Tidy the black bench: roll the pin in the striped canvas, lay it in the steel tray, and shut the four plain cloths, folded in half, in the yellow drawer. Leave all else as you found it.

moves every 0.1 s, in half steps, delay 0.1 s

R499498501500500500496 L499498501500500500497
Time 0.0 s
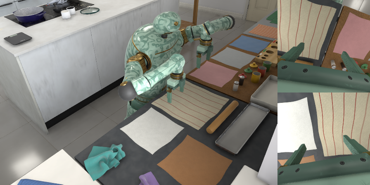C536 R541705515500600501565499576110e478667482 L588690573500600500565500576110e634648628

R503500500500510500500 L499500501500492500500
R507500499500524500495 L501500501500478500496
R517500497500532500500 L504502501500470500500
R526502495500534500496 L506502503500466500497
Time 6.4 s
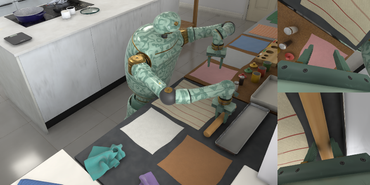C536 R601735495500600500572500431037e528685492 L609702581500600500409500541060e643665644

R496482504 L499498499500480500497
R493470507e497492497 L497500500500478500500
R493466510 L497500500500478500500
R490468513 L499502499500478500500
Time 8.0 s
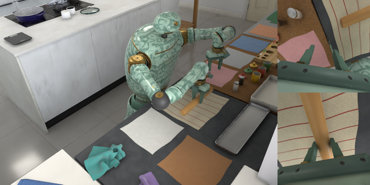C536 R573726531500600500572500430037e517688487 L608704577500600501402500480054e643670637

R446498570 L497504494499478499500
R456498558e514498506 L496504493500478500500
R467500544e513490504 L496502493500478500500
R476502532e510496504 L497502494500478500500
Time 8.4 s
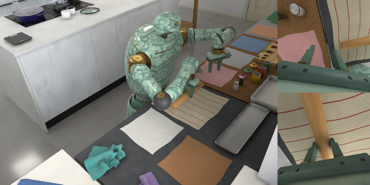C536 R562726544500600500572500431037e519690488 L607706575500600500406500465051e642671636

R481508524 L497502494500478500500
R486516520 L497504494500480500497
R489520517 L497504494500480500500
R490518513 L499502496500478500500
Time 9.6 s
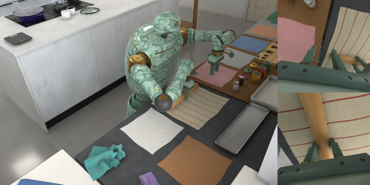C536 R558734550500600500572500431037e521694490 L607707572500600500431500428045e642675632

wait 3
R500500500
R500502500500500500511
hold
hold
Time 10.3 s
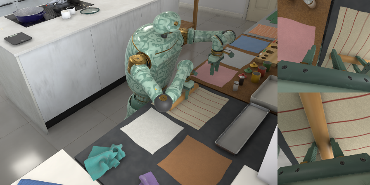C536 R558734550500600500572500431048e521695490 L607707572500600500431500428045e642675632

hold
R499500501499500499508
hold
R499496501500500500500
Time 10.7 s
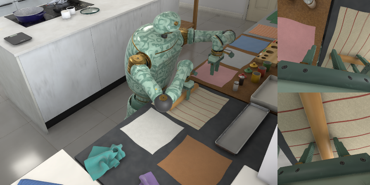C536 R558734551500600500572500431056e521694490 L607707572500600500431500428045e642675632

R499488501
R499478501
R500464500
R500454500
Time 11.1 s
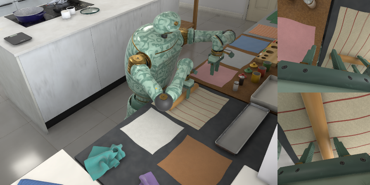C536 R558731551500600500572500431056e521693490 L607707572500600500431500428045e642675632

R499456501
R499462501500502500500
R500472497500516500500
R501482496500530500497
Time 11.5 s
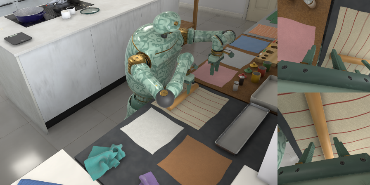C536 R558722551500600500571500429056e523687489 L607707572500600500431500428045e642675632

R503486492500536500500
R503486489500536500500
R503486483499536499500e490488493
R506488480499536499500e485482490
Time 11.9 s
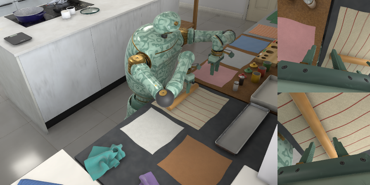C536 R558719548500600500550500413053e523686489 L607707572500600500431500428045e642675632

R506488477500536500500e483486491
R506488477500536500500
R506490475500538500500
R509490472500538500497
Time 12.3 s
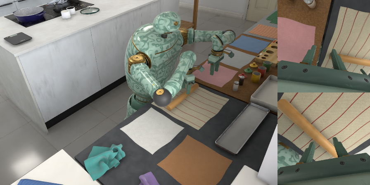C536 R560717543500600500525500403053e519684487 L607707572500600500431500428045e642675632

R507490470500536500500
R509490472499536499500
R507492473499536499500e483484491
R507492473500536500500e480478491
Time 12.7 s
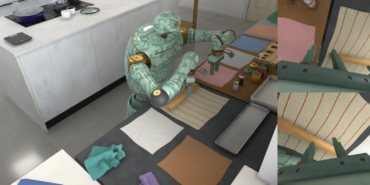C536 R562715537500600500497500400050e516683486 L607707572500600500431500428045e642675632

R507492473500536500500
R506492475500536500497
R506494477500536500500
R507496479499536499500
